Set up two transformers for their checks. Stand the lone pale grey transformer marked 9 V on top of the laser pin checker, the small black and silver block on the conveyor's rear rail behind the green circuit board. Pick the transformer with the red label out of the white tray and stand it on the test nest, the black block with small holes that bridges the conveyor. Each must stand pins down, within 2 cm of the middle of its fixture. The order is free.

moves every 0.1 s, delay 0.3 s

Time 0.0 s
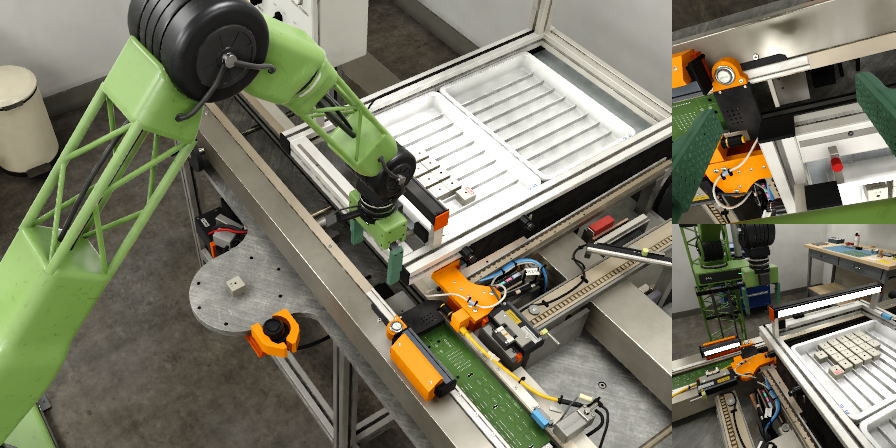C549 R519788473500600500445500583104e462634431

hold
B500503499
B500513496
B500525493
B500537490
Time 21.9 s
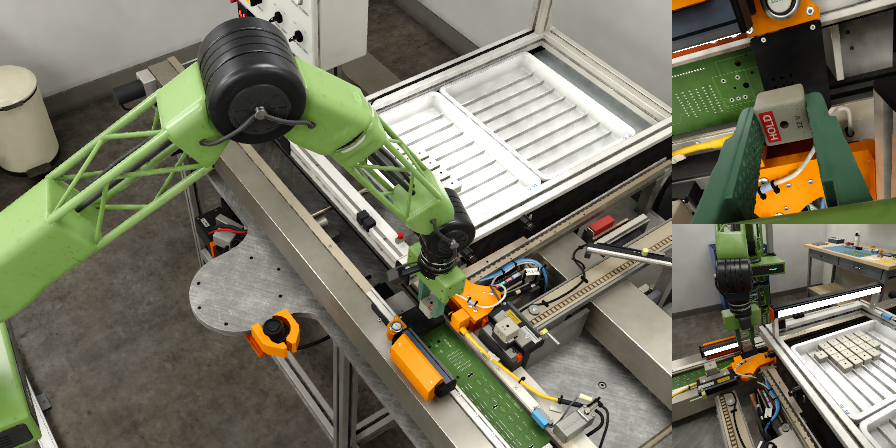C549 R546814463500600500445500584032e473661444

R500505500
R499509500
R499511500
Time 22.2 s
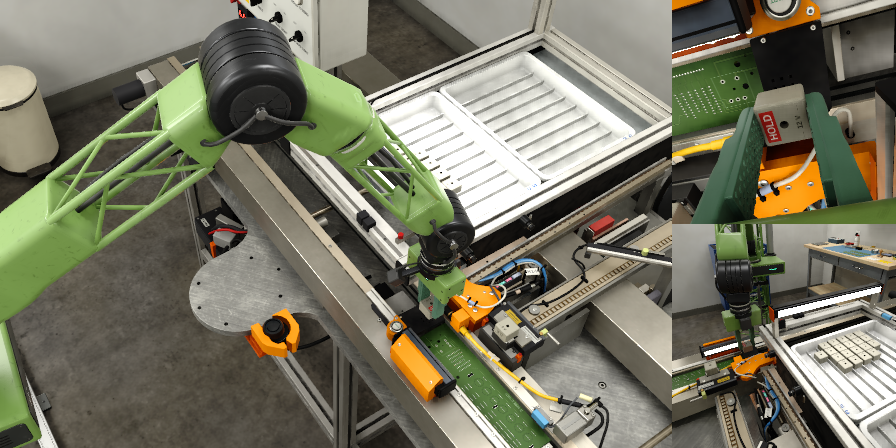C549 R546814463500600500445500584032e474662444

R500510500
R500508500
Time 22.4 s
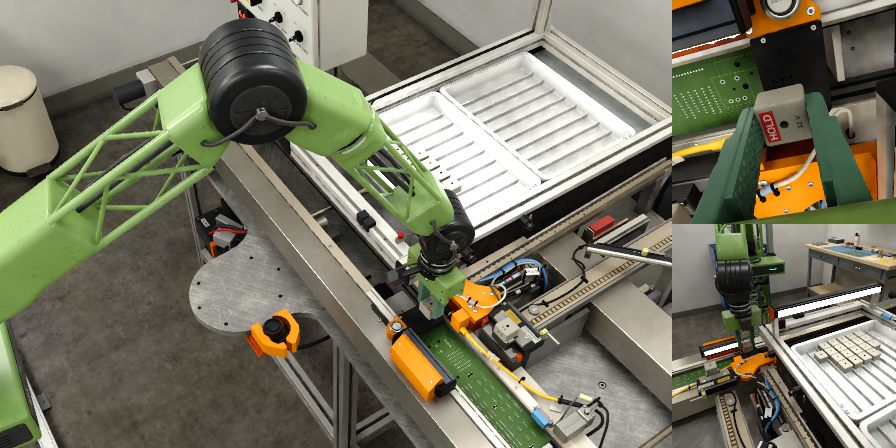C549 R546815463500600500445500584032e475663445

R500505500
hold
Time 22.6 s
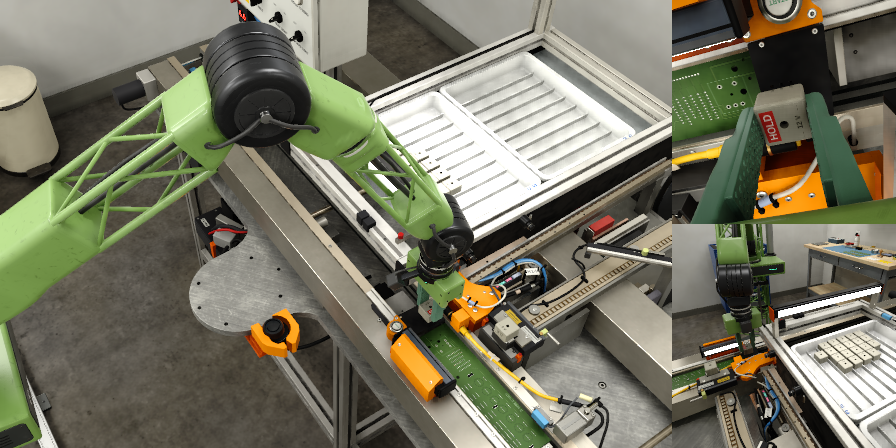C549 R545818463500600500445500584032e476664445

R500501500
hold
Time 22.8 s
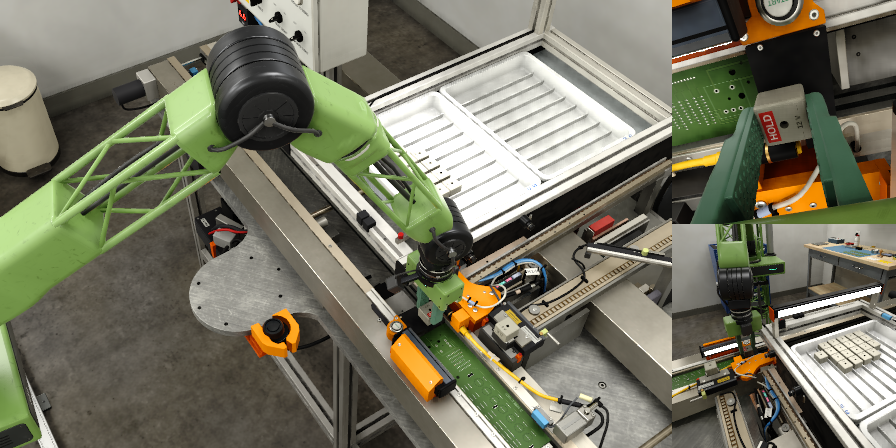C549 R546819463500600500445500584032e476665445

hold
R500501500500500500518
hold
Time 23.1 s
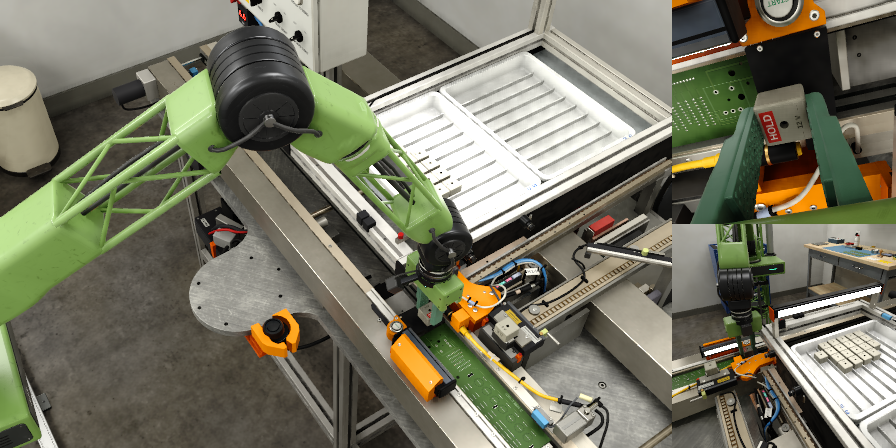C549 R545819463500600500445500584032e476665445

hold
hold
hold
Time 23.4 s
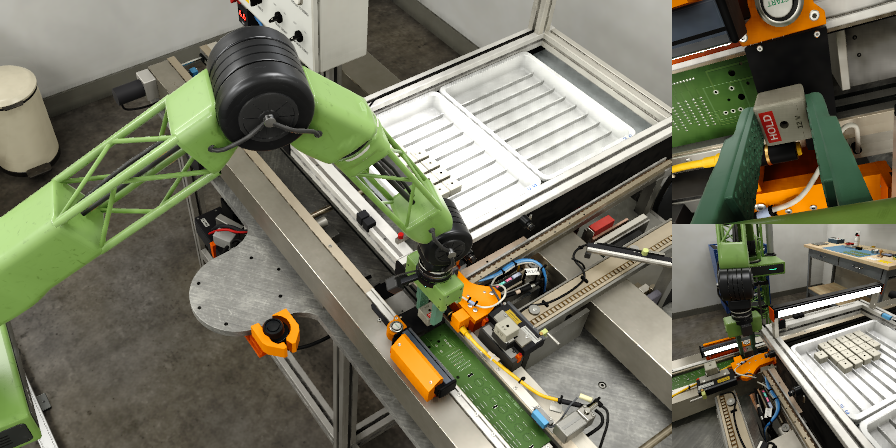C549 R545819463500600500445501584033e476665445

hold
R500498500
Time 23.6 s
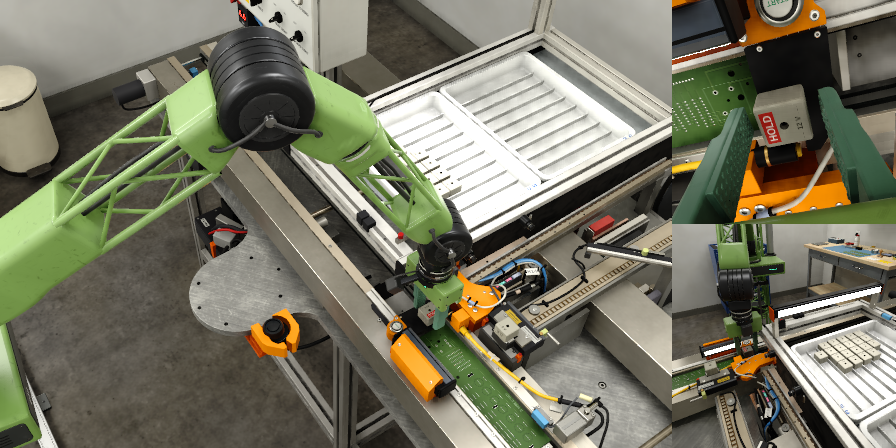C549 R545820463500600500445500584050e476665445

R500493500
R500484500
R500475500
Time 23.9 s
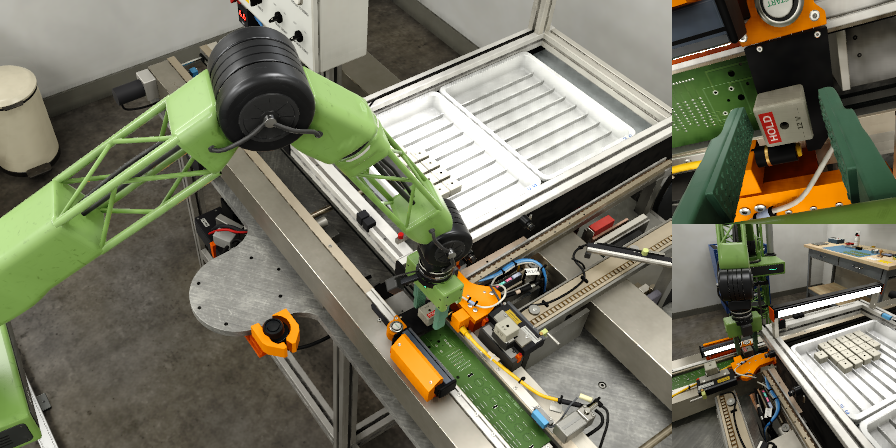C549 R545820463500600500445500584050e476665445

R499467498
R496460495
